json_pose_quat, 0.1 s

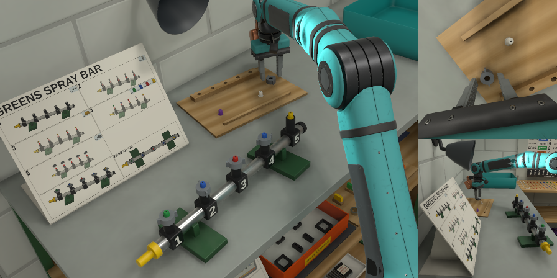R 919 -281 38, 0 0 -100, 24 97 0, 45. Base. Camera -133 447 782, 72 -33 -61, -49 -87 -10
{"arm": {"position": [0.919, -0.281, 0.038], "rotation": [0.001, 0.123, 0.992, 0.000], "gripper": 0.045}, "base": [0.000, 0.000, 0.000]}

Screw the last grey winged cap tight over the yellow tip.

{"arm": {"position": [0.919, -0.280, 0.027], "rotation": [0.000, 0.123, 0.992, 0.000]}}
